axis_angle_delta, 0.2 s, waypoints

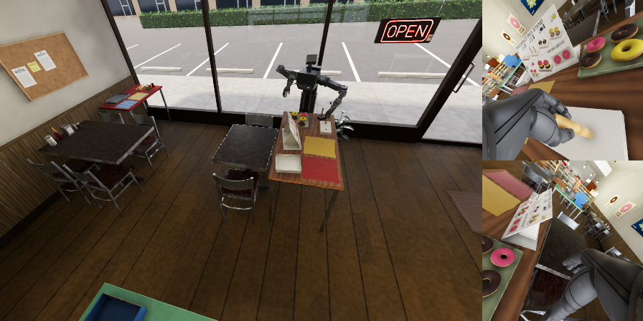R 588 -29 307, 0 0 -100, 100 0 0, 81, tips 13 -10 103, 18 89 104, 3 90 105, -11 90 102, -24 88 86. L 537 490 124, -1 1 -100, -92 38 1, 12, tips 13 -24 105, 21 -49 105, 5 -48 105, -9 -36 48, -18 -35 44. Base. Camera 2808 1018 1401, -57 -48 -67, -60 80 -6

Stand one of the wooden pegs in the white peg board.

right position: 0.0 0.0 0.0
left position: 0.0 0.0 0.0; gripper: 1.9; thumb: 0.0 0.4 0.0; index: 0.0 -0.4 0.0; middle: 0.0 -0.3 0.0; ring: 0.0 0.0 0.0; little: 0.0 0.0 0.0
